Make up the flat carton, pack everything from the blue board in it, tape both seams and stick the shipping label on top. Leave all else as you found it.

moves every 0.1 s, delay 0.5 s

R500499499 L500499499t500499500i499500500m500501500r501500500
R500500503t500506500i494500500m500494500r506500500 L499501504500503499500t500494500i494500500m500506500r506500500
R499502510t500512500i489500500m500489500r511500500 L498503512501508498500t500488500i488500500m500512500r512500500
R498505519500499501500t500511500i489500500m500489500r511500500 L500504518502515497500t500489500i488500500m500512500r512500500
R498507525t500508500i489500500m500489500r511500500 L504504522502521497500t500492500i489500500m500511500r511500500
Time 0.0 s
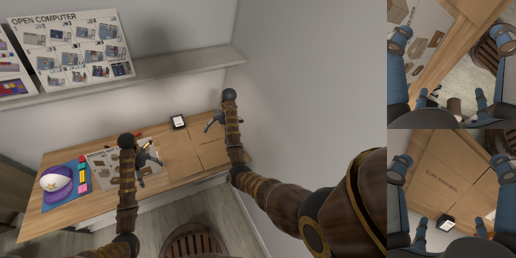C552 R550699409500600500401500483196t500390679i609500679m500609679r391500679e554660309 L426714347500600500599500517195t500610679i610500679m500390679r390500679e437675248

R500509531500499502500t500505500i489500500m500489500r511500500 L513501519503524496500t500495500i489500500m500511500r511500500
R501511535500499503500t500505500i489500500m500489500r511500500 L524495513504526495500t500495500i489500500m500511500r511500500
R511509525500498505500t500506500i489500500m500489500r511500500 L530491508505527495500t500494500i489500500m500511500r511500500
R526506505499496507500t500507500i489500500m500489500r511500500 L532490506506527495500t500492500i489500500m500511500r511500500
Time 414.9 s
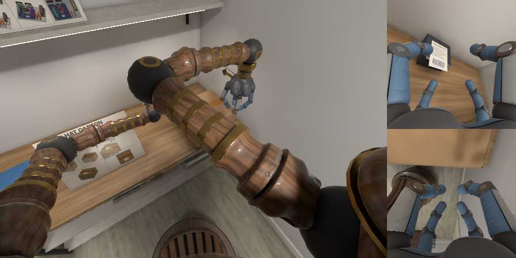C552 R557634394500600500598500482042t500470679i530500679m500531679r469500679e477552328 L440670456486534593495406534110t500565678i565500679m500435678r435500678e384613315

Lt500485500m500506502r494500500
Lt500483499m500506502
Lt500483497m500507501
Lt500483497m500509501
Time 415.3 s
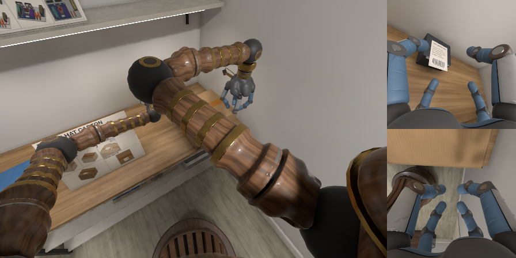C552 R557634394500600500598500482042t500470679i530500679m500531679r469500679e477552328 L440670456486534593495406534097t500557682i578500679m500440680r423500679e384613315

Lm500510500
Lt500495499m500510499
Lm500511498
Lm500511498
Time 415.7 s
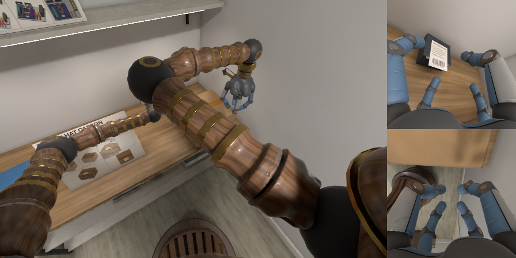C552 R557634394500600500598500482042t500470679i530500679m500531679r469500679e477552328 L440670456486534593495406534072t500539682i584500679m500446683r416500679e384613315

L501501499m500511498
L501510501m500510498
L500522503m500509498
L499532505
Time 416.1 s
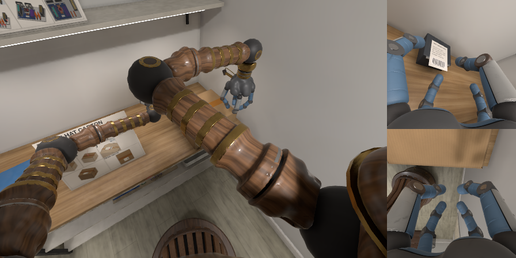C552 R557634394500600500598500482042t500470679i530500679m500531679r469500679e477552328 L440670456486534593495406534047t500525679i584500679m500458682r415500679e384613315

L499536506500501500500m500503499
L500532504
L499524503
L500513501
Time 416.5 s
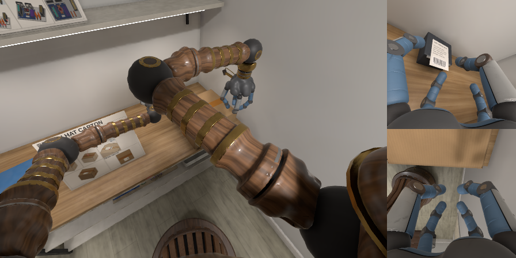C552 R557634394500600500598500482042t500470679i530500679m500531679r469500679e477552328 L440673457486534593495406534034t500525679i584500679m500471680r415500679e385614316

hold
hold
hold
hold
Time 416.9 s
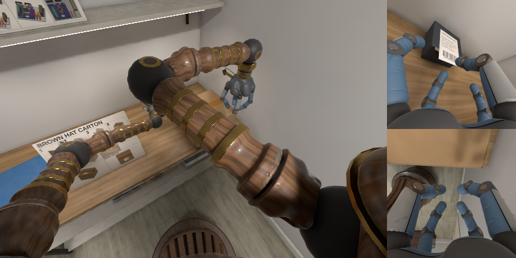C552 R557634394500600500598500482042t500470679i530500679m500531679r469500679e477552327 L439688460487535593495406534030t500525679i584500679m500475679r415500679e392621315

hold
hold
L500498500
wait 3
L500499504
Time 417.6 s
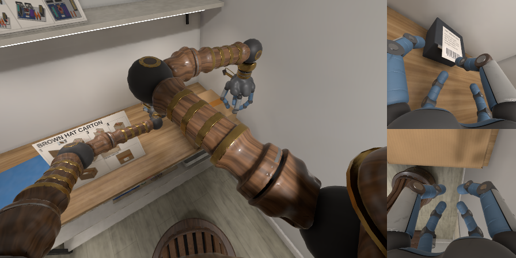C552 R557634394500600500598500482042t500470679i530500679m500531679r469500679e477552328 L439690460487534593495406534030t500525679i584500679m500475679r415500679e394622315

L499499509
L500498511
L500498511
L499498511
L499498509
